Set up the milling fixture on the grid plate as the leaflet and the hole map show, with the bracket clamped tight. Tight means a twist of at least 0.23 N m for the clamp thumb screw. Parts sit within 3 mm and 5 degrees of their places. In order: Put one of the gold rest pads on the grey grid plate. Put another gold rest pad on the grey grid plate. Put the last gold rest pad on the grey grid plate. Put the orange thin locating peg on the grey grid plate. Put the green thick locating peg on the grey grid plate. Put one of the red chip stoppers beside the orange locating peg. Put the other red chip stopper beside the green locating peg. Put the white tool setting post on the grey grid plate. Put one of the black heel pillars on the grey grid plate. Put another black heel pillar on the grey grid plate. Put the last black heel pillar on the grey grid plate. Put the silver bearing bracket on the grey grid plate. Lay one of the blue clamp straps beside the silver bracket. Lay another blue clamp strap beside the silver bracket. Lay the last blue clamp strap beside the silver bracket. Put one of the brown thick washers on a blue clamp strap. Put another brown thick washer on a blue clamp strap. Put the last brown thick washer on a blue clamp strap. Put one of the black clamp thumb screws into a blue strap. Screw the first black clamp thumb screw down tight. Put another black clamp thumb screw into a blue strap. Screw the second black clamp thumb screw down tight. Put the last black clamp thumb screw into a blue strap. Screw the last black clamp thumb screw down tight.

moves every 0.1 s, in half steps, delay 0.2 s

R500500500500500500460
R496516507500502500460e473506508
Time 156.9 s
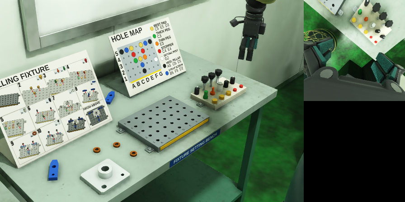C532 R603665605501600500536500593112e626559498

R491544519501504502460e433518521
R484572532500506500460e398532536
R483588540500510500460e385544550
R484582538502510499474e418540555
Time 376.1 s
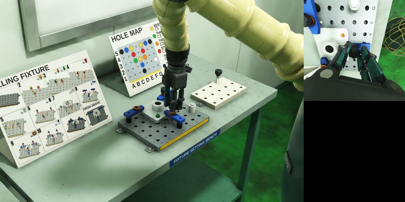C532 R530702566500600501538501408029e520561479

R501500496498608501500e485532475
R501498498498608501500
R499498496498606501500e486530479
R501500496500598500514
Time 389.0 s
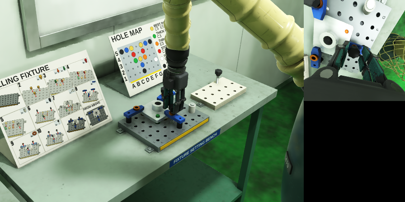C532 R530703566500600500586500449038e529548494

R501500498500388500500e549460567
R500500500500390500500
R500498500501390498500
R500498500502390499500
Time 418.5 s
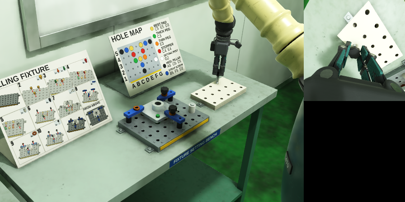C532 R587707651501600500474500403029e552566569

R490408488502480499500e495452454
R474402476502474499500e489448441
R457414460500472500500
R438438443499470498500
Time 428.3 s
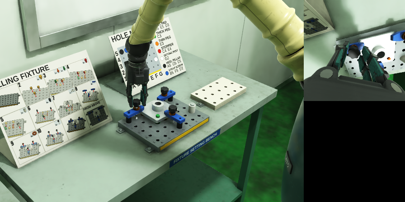C532 R495703574500600500595500532037e535546518

R499498498500400500500
R500498500500400500500
R500498500500400500500
R502500499500400500500
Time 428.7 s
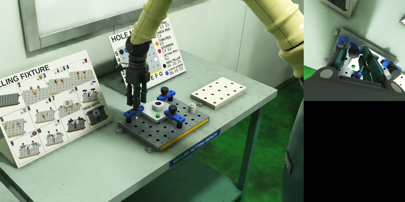C532 R495703574500600500537500593037e546543535

R501500498500406500463e532502545
R499500498500448500500
R499500498500498500500
R499498498500550500500
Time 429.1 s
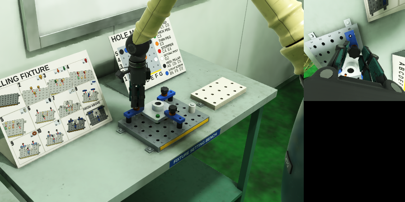C532 R495703574500600500474500597037e551543543

R499498498500584500500
R499498498502600499500
R499498498500604500500
R500498500500604500500
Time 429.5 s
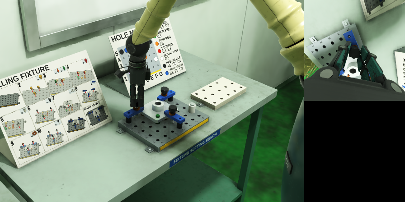C532 R495703574500600500510500600029e546543536

R500498500502602499500
R500498500500600500500
R500498500500600500500
R501498502502602499500
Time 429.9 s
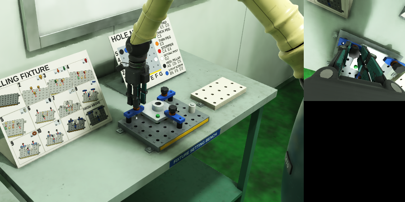C532 R495703573500600500576500564029e538545523

R501498502502602499500
R501498502502600499500
R502498501500600500500
R502498501500602500500e456538427
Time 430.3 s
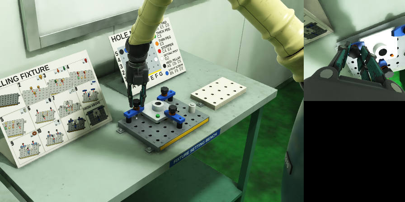C532 R495703573500600500600500503029e532548513

R502498501502602499500
R502498501501602498500
R502498501501602498500
R502498501501602498500
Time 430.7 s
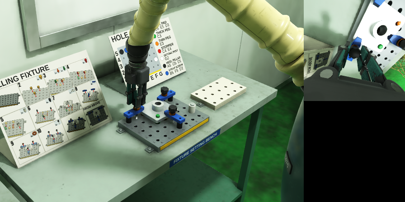C532 R494703573499600499575500434029e524555499

R504498501499600498500
R504498501499600498500e471548450
R504498499499602498500
R504498499499602498500
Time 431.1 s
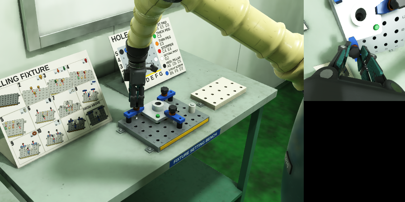C532 R494703574500600500509500400029e517564488

R504498499499596498500e479542464
R504498499500560500500
hold
hold
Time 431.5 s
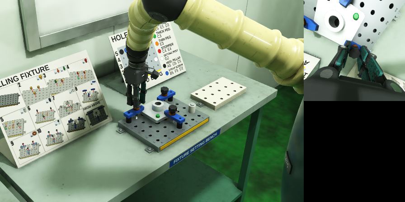C532 R494703574500600500434500425029e512574478

hold
R504498499499456498514
R504498499499414498508e515468529
R504498499499396498500
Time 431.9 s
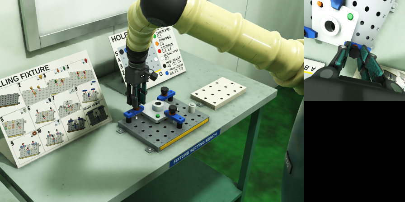C532 R494703574500600501434500425029e513573479

R501498498500394500500
R499500498500396500500e525458543
R500498500500396500500
R500498500502398499500
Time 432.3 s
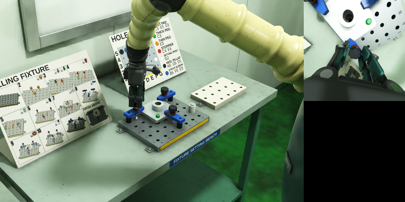C532 R495703574500600500504500400038e517564487

R500498500500398500500
R502500499499396498500e531462556
R500498500500398500500
R499500498500398500500
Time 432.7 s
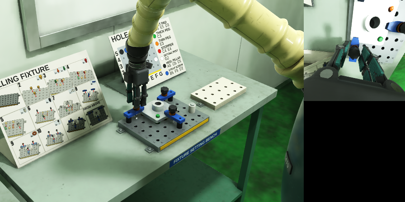C532 R495703574500600500566500425038e522557496

R499498498500396500500
R502498499500396500500
R502498499500396500500e538476558
R500500500502398499500
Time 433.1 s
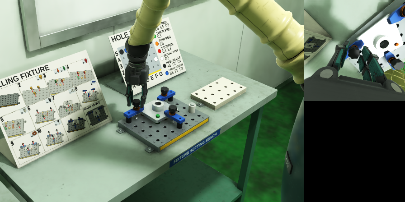C532 R495703574500600500600500502038e532548513

R499500498502398499500
R499498498500398500500
R502498499499398498500
R500498500500398500500
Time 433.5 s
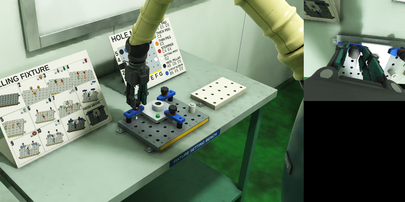C532 R495703573500600501577499564038e538545522

R499500498500398500500
R501498498500398500500
R502500499500406500462
R500498500500448500500
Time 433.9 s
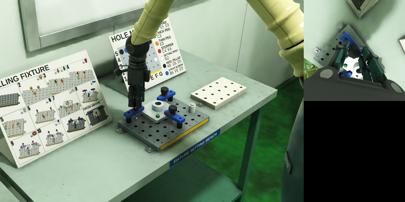C532 R495703574500600500500500600038e549543539

R500500500500498500500
R499500498500550500500
R499500498500586500500
R499500498500600500500
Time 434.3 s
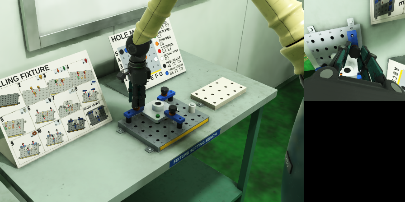C532 R495703574500600500470500596030e551543543

R499500498500602500500
R500500500500602500500
R500500500500602500500
R500500500500602500500e455516430
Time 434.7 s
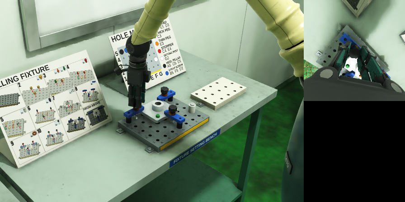C532 R495703574500600500538500593030e544544532

R501500502500602500500
R501500502500602500500
R501500502500602500500
R501500502500602500500
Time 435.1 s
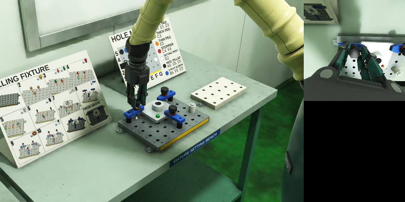C532 R495703573500600500595500532030e533548515

R502500501502602499500
R502500501502602499500
R502500501502602499500
R502500501501600498500e459546431
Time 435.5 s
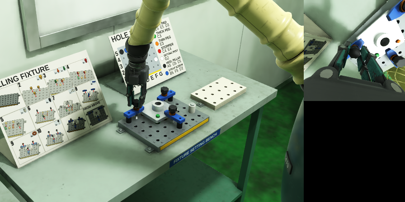C532 R494703573500600500591500457029e525554502

R502500501499600498500
R502500501500602500500e466548441
R504500501499602498500
R504500501499602498500
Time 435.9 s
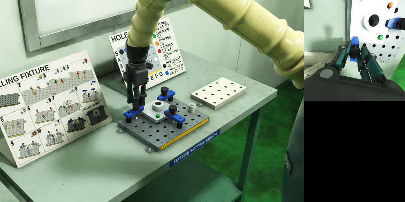C532 R494703573499600500536500407029e518563489

R504500499499602498500
R504500499499600498500e476546459
R504500499499594498500
R504498499499560498500
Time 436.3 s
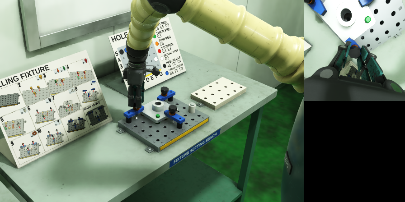C532 R494703574500600500462500407029e513572480

R504498499499522498500
hold
hold
R504498499499456498514e505488511
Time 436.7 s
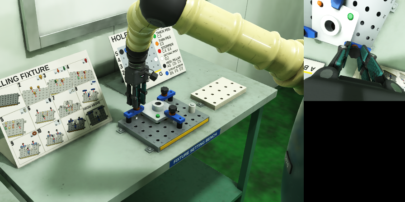C532 R494703574500600501432500427029e512575478

R504498499499414498508
R504498499499396498500e518462534
R502500499500396500500
R499500498500396500500
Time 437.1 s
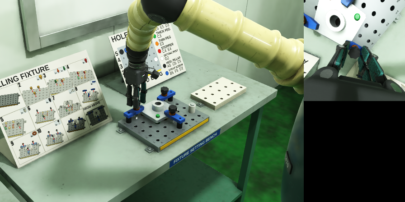C532 R495703574500600500465500406038e514570482

R499498498500396500500e525458543
R500498500502396499500
R502498499502396499500
R500498500499396498500
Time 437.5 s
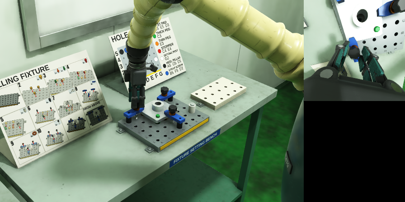C532 R495703574500600500532500405038e518563489

R500500500499398498500
R500500500500396500500
R501498498500398500500
R501498498500398500500e538472558
